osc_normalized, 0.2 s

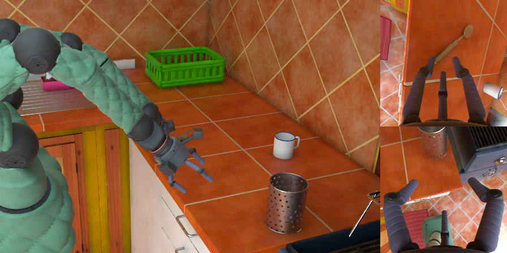R 510 -259 1130, 69 -14 -71, 17 -92 35, 102. L 604 276 975, 45 46 -76, 53 55 64, 40. Camera -16 -1390 1857, 36 84 -41, 92 -38 3

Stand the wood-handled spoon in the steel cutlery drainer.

[0.000, 0.000, 0.000, 0.000, 0.000, 0.000, -1.00, 0.037, 0.027, -0.079, -0.006, -0.001, 0.000, 0.30]
